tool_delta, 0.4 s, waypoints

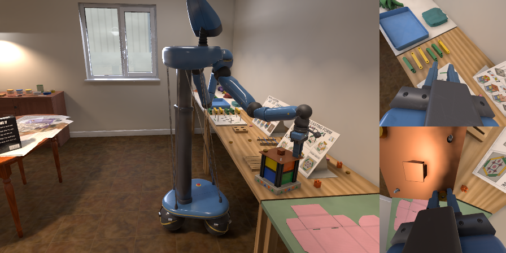R 557 530 1166, 0 100 0, 73 1 68, 22. L 348 368 2464, 47 65 60, 79 0 -62, 26. Base. Camera 1523, 0 31 95, 100 -1 0

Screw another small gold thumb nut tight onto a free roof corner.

R499501499500500500515 L500500500 B500500500
